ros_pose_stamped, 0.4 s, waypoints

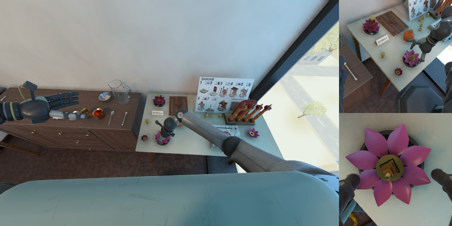R 457 28 57, 13 19 -97, 82 -57 0, 93, tips 0 -56 145, 23 103 129, 0 54 146, -23 103 129. L 425 371 462, 50 -69 -52, -75 -65 15, 126, tips 0 76 145, 23 -74 147, 0 -74 147, -23 -74 147. Base. Camera 125 2 838, 56 -2 -83, -3 -100 0
right_pose: {position: {x: 0.4572, y: 0.0285, z: 0.0574}, orientation: {x: -0.881, y: -0.460, z: -0.101, w: 0.052}}
right_gripper: {position: 0.0931}
right_thumb: {thumb_x: 0.0000, thumb_y: -0.0564, thumb_z: 0.1448}
right_index: {index_x: 0.0230, index_y: 0.1030, index_z: 0.1287}
right_middle: {middle_x: 0.0000, middle_y: 0.0544, middle_z: 0.1463}
right_ring: {ring_x: -0.0230, ring_y: 0.1028, ring_z: 0.1291}
left_pose: {position: {x: 0.4245, y: 0.3711, z: 0.4624}, orientation: {x: 0.807, y: -0.329, z: 0.415, w: 0.261}}
left_gripper: {position: 0.1261}
left_thumb: {thumb_x: 0.0000, thumb_y: 0.0758, thumb_z: 0.1449}
left_index: {index_x: 0.0230, index_y: -0.0741, index_z: 0.1465}
left_middle: {middle_x: 0.0000, middle_y: -0.0741, middle_z: 0.1465}
left_ring: {ring_x: -0.0230, ring_y: -0.0741, ring_z: 0.1465}
base: {forward: 0.0000, left: 0.0000, turn_left: 0.000}

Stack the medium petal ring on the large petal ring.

right_pose: {position: {x: 0.4719, y: -0.0564, z: 0.0890}, orientation: {x: -0.904, y: -0.400, z: -0.140, w: 0.052}}
right_gripper: {position: 0.0852}
right_thumb: {thumb_x: 0.0000, thumb_y: -0.0524, thumb_z: 0.1449}
right_index: {index_x: 0.0230, index_y: 0.1029, index_z: 0.1288}
right_middle: {middle_x: 0.0000, middle_y: 0.0499, middle_z: 0.1466}
right_ring: {ring_x: -0.0230, ring_y: 0.1028, ring_z: 0.1293}
left_pose: {position: {x: 0.4243, y: 0.3701, z: 0.4629}, orientation: {x: 0.807, y: -0.329, z: 0.415, w: 0.260}}
base: {forward: 0.0002, left: 0.0001, turn_left: 0.000}
